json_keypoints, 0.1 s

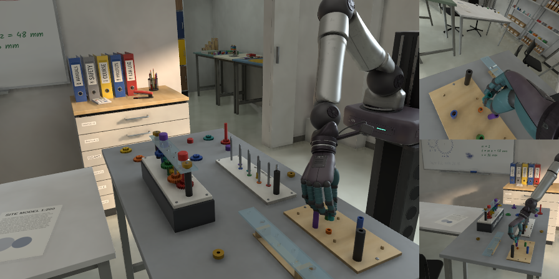R 555 284 90, -12 23 -97, 88 48 0, 7, tips 15 36 124, 21 58 125, 4 58 125, -13 54 122, -28 56 109. Base. Camera 1109 800 532, -39 -86 -34, -90 42 -4
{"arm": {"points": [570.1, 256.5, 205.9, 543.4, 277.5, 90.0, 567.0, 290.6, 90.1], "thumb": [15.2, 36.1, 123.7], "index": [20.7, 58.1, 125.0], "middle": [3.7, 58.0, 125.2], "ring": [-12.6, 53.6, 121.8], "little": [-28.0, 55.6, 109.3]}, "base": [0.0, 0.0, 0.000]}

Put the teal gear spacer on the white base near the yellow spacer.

{"arm": {"points": [567.2, 196.5, 231.4, 543.1, 219.1, 115.6, 560.6, 228.8, 115.6], "thumb": [16.3, 41.7, 122.3], "index": [21.0, 54.6, 123.5], "middle": [4.1, 55.5, 124.1], "ring": [-12.6, 53.6, 121.9]}, "base": [0.0, 0.2, 0.000]}
